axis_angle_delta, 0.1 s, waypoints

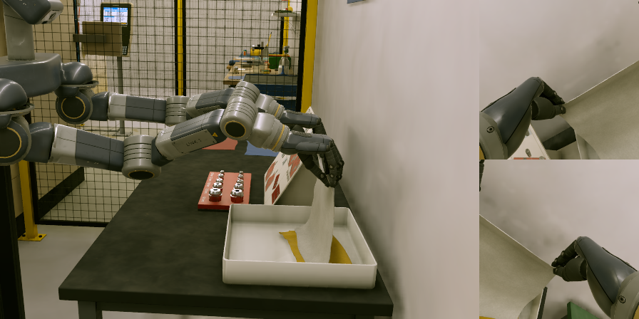R 769 -173 230, 47 3 -88, 88 5 47, 0, tips 13 40 125, 22 49 125, 4 52 126, -13 47 122, -27 49 109. L 768 42 229, 46 -1 -89, -89 2 -46, 0, tips 15 -41 126, 20 -53 126, 3 -47 126, -13 -47 122, -28 -49 109. Base. Camera 617 -1198 554, -4 96 -27, 100 5 2

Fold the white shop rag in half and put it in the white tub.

right position: 1.3 -0.1 -1.5; rotation: -0.30 -0.91 -0.27 0.1; thumb: 0.4 1.7 -0.6; index: -0.2 -0.9 -0.4; middle: 0.1 -0.6 -0.3; ring: 0.0 0.0 0.0; little: 0.0 0.0 0.0
left position: 1.3 0.0 -1.6; rotation: -0.39 -0.41 -0.82 1.1; thumb: 0.2 -2.0 -0.6; index: -0.1 1.4 -0.5; middle: 0.1 0.5 -0.3; ring: 0.0 0.0 0.0; little: 0.0 0.0 0.0
base: 0.0 0.0 0.0
